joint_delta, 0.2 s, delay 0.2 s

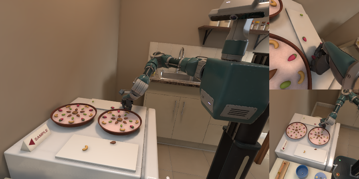R joints 93 47 -117 121 49 -93 133, 473 -201 9, 0 -1 -100, 61 -79 1, 10, tips 18 29 106, 18 64 108, 6 44 74, -10 40 66, -22 39 59. Torso joints 677. Base. Camera 369 580 432, 8 -94 -33, -99 -11 9

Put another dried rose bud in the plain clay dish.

R500501500500500500499492t500505500i500494500m500500500r500500500l501500500 B500500500
